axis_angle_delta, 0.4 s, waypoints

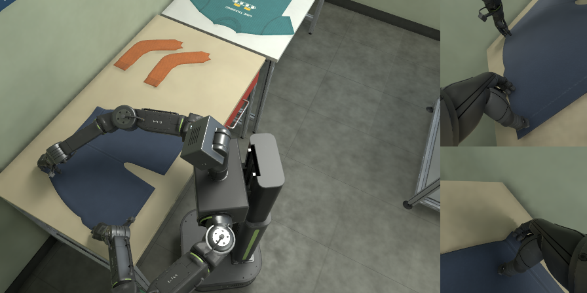R 733 -237 834, 0 0 -100, 93 -38 0, 60, tips 13 3 105, 18 76 106, 3 76 105, -10 76 102, -24 78 91. L 478 71 836, 0 0 -100, -83 56 0, 60, tips 13 -3 105, 18 -76 106, 3 -76 105, -10 -75 102, -23 -77 91. Base. Camera 152 496 2158, -10 -51 -86, -99 12 5

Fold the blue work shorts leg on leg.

right position: 0.0 -0.1 -0.3; rotation: 0.15 0.97 -0.20 0.1; gripper: 4.2; thumb: 0.0 1.3 0.0; index: 0.0 -0.7 0.0; middle: 0.0 -0.4 0.0; ring: 0.0 -0.7 0.0; little: 0.1 -0.6 0.1
left position: 0.1 0.1 -0.4; gripper: 4.3; thumb: 0.0 -1.1 0.0; index: 0.0 0.7 0.0; middle: 0.0 0.6 0.0; ring: 0.0 0.9 0.0; little: 0.1 0.8 0.1
base: 0.0 0.0 0.0
